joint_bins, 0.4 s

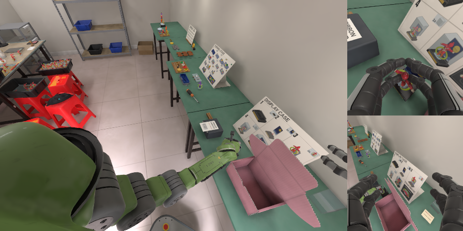R joints 43 -16 59 118 92 -132 123, 471 -332 486, 88 9 -47, 11 -99 0, 105, tips 18 -61 147, 18 60 147, -18 60 147, -18 -60 147. L joints -31 17 14 57 -10 -48 150, 675 -81 93, 76 -15 -64, -1 -98 22, 0, tips 19 6 146, 18 -7 146, -18 -12 146, -18 12 146. Torso joints 782. Base. Head 27 48. Camera 103 35 847, 60 31 -74, 46 -89 0

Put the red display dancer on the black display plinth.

128 128 128 128 128 128 128 212 128 128 128 128 128 128 128 128 128 128 128 128 122 136 126 121 116 118 135 0 128 128 128 128 128 128 128 128 128 128 128 128 128 128 128 128 128 128
